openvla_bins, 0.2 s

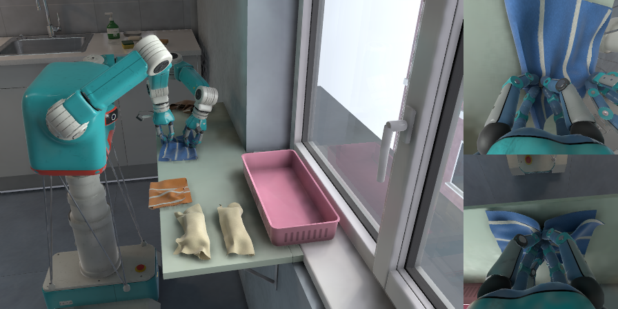R -253 -59 1664, 10 88 46, 63 -41 65, 0, tips 0 -6 124, 10 0 124, 0 6 125, -5 0 123. L -169 -42 1689, -34 85 41, -59 14 -79, 7, tips 0 9 124, 13 0 124, 0 -12 124, -14 0 124. Base. Camera 768, -1 -88 -47

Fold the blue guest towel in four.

128 128 128 128 128 128 0 128 128 128 128 128 128 128 128 128 128 128 128 130 128 129 128 128 127 0 128 125 128 126 128 129 128 127 128 129 128 128 128 128 128
